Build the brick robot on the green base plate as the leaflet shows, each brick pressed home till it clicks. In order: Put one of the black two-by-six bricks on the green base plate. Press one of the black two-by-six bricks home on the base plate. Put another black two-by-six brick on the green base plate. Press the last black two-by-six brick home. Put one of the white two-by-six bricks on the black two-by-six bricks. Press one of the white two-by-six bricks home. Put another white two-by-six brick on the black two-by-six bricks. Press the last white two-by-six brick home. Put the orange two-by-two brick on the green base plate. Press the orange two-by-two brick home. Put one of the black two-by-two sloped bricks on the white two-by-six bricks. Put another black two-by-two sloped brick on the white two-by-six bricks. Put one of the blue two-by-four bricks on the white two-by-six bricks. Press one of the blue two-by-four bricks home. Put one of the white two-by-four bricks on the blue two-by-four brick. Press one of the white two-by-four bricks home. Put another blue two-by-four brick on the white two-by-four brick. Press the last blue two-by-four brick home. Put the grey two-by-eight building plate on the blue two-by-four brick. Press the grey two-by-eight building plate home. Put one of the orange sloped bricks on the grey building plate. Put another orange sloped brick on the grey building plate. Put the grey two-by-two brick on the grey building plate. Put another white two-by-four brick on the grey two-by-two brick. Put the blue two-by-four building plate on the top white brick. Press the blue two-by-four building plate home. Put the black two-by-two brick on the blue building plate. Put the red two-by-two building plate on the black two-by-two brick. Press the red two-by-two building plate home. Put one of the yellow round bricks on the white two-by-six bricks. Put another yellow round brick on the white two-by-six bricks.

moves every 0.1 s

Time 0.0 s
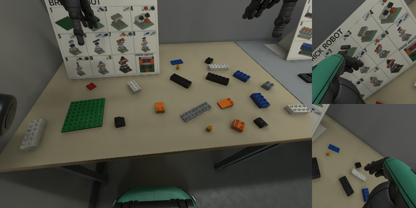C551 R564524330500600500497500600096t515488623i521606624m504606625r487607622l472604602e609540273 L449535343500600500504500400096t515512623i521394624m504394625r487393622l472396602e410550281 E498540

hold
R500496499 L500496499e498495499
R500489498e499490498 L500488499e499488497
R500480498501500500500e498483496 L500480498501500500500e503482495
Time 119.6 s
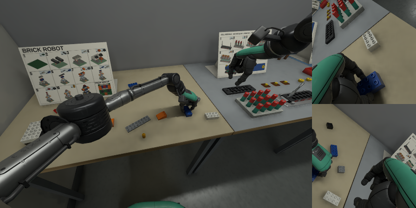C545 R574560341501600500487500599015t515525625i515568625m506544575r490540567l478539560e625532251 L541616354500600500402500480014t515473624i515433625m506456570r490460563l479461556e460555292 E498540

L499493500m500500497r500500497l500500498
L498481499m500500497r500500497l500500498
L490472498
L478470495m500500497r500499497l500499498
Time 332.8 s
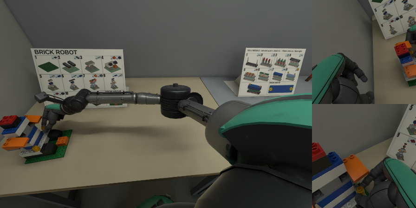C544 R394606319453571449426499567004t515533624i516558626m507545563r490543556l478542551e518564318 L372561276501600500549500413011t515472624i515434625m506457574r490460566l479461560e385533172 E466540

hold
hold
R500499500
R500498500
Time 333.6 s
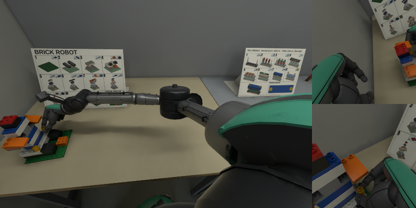C544 R393607319453570447426501567004t515533624i516558626m507545563r490543556l478542551e518564318 L372561276501600500549500413011t515472624i515434625m506457574r490460566l479461560e385533172 E466540

hold
hold
hold
hold
R500500499
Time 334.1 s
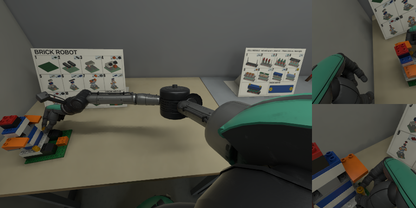C544 R393607319453570447426501567004t515533624i516558626m507545563r490543556l478542551e518565318 L372561276501600500549500413011t515472624i515434625m506457574r490460566l479461560e385533172 E466540

hold
R500501499
hold
R500502500
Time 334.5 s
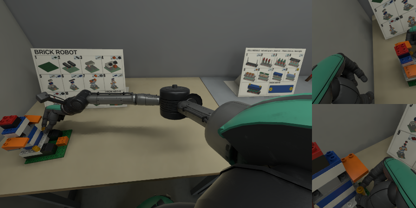C544 R393607319452570447426501567003t515533624i516558626m507545563r490543556l478542551e518565318 L372561276501600500549500413011t515472624i515434625m506457574r490460566l479461560e385533172 E466540

R500503500
R500503500
R500504500
R500504499
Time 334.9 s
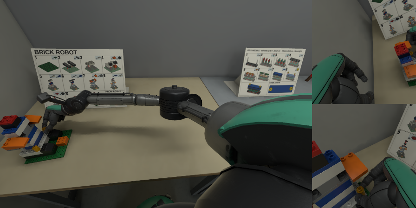C544 R393608319452570447426501567004t515533624i516558626m507545563r490543556l478542551e518565318 L372561276501600500549500413011t515472624i515434625m506457574r490460566l479461560e385533172 E466540

R500503499
R500504499
R500505499
R500506499
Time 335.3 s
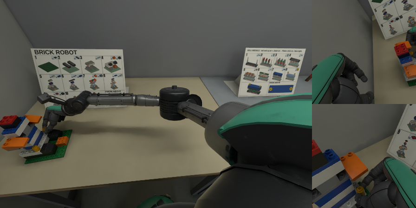C544 R393608319452570447426500567003t516533624i516558626m507545563r490543556l478542551e518565317 L371561276500600500549500413011t515472624i515434625m506457574r490460566l479461560e385533172 E466540

R500507499
R500500500
hold
hold
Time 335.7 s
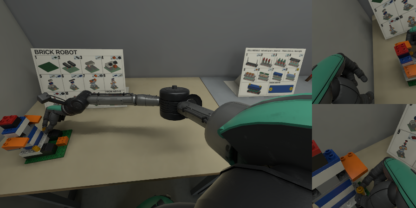C544 R393608319452570447426501567004t515533624i516558626m507545563r490543556l478542551e518565317 L372561276501600500549500413011t515472624i515434625m506457574r490460566l479461560e385533172 E466540

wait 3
Rt501511497i502488496
R500501499t500503499i500497499
Rt500499500i500501500
Rt500499500i500501500
Rt500498500i500502500
Rt500497500i500502500
Rt499493500i499508499m500500502r500499502l500499501
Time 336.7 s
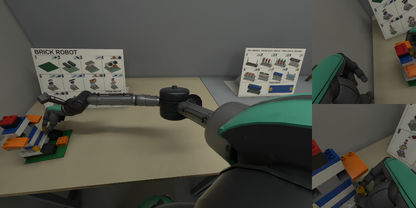C544 R393608319453570447426501567007t516531625i516561626m507545563r490543556l478542551e518565317 L372561276501600500549500413011t515472624i515434625m506457574r490460566l479461560e385533172 E466540

Rt499491500m500498506r500498504l501497503
Rt498491500m500499504r500499503l501498506
Ri500502500m500499506r500499506l501498505
Rm500501504r500499505l500500502
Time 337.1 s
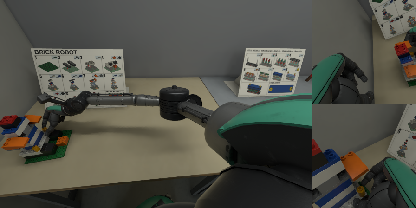C544 R393608319453570447426501567018t516522624i515568625m507544568r490541561l479539556e518565317 L372561276501600500549500413011t515472624i515434625m506457574r490460566l479461560e385533172 E466540

Rm499501504r500499505l500500502
Rt498499499m499500502r500500502
Rm500500502r500500502l501499502
Rt498500500m500500502l500500502
R502499502t498501500m500500502l500500502
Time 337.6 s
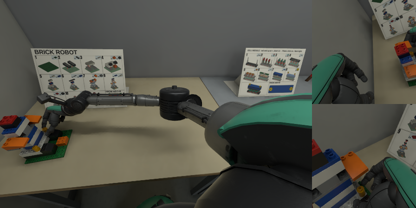C544 R393608319453570447426501567020t515521624i515568625m506544573r490540566l479539558e518565317 L372561276501600500549500413011t515472624i515434625m506457574r490460566l479461560e385533172 E466540

R506495507
R511492513t498502500
R516489518m500500501
R516489518t501503500
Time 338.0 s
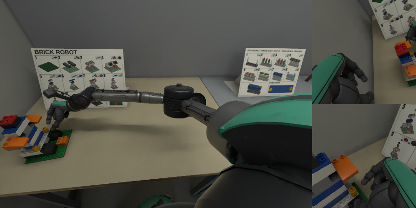C544 R398605324452570447426501567018t513523624i515568625m506544574r490540566l478539560e522564320 L372561276501600500549500413011t515472624i515434625m506457574r490460566l479461560e385533172 E466540

R509493510
hold
R500500499t501501500
hold
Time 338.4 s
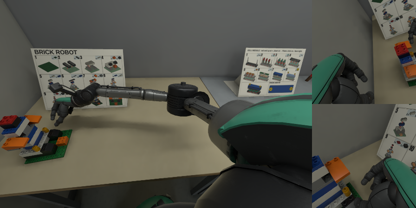C544 R400604326452570447426501567016t515525624i515568625m506544574r490540566l478539560e524564321 L372561276501600500549500413011t515472624i515434625m506457574r490460566l479461560e385533172 E466540

R501498502
R505493510
R508487518
R507482523
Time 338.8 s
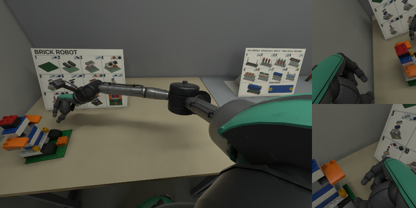C544 R402601330453570447426501567016t515525624i515568625m506544574r490540566l478539560e526563322 L372561276501600500549500413011t515472624i515434625m506457574r490460566l479461560e385533172 E466540

R505478526
R503476529
R502474531
R501476529
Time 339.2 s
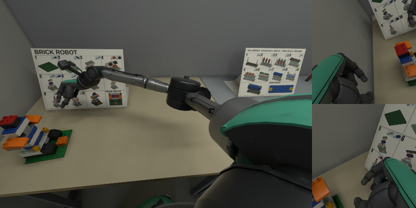C544 R404591343453570446426501567016t515525624i515568625m506544574r490540566l478539560e524558323 L372561276501600500549500413011t515472624i515434625m506457574r490460566l479461560e385533172 E466540

R501481527
R500491523
R500499518
R500501509
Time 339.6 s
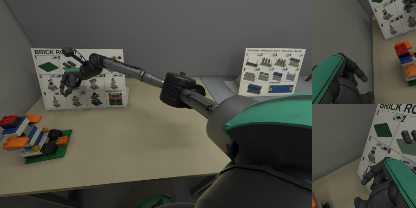C544 R404586353453570446426501567016t515525624i515568625m506544574r490540566l478539560e519555322 L372561276501600500549500413011t515472624i515434625m506457574r490460566l479461560e385533172 E466540

hold
hold
hold
hold
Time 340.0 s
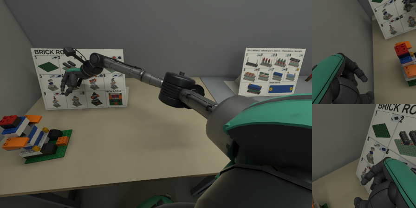C544 R404586353453570446426501567016t515525624i515568625m506544574r490540566l478539560e518555322 L372561276501600500549500413011t515472624i515434625m506457574r490460566l479461560e385533172 E466540

hold
hold
hold
hold
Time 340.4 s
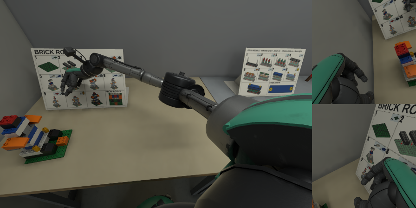C544 R404586353453570446426501567016t515525624i515568625m506544574r490540566l478539560e519555322 L372561276501600500549500413011t515472624i515434625m506457574r490460566l479461560e385533172 E466540

hold
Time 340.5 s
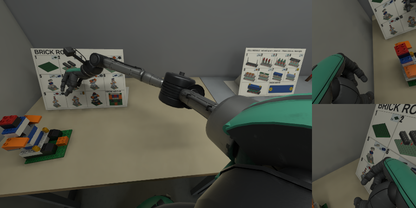C544 R404586353453570446426501567016t515525624i515568625m506544574r490540566l478539560e519555322 L372561276501600500549500413011t515472624i515434625m506457574r490460566l479461560e385533172 E466540

hold
R500500500
done
